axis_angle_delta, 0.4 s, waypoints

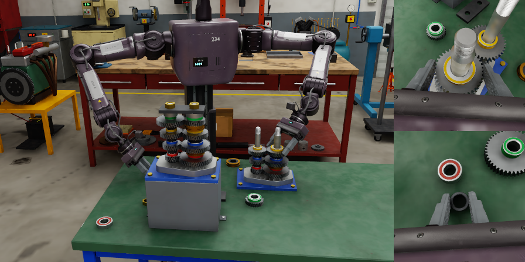R 359 -293 17, 23 61 -76, 94 -35 0, 29. L 514 179 137, 26 -69 -68, -94 -35 -1, 75. Base. Camera 1747 -346 719, -92 16 -36, 18 98 -2

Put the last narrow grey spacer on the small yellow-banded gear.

right position: 0.2 0.1 0.1; gripper: 0.0
left position: 0.0 0.1 0.0; rotation: 0.62 0.17 0.77 0.1; gripper: 8.7
base: 0.0 0.0 0.0
